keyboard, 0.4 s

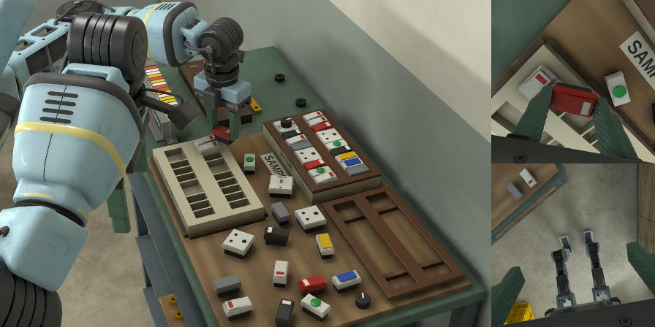R -156 575 701, 0 100 0, -7 0 -100, 110. L -58 841 1225, 0 100 0, 81 0 -59, 44. Base. Camera 934, -1 60 80, 100 2 0

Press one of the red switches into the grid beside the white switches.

L> a12 s11 q27 x10
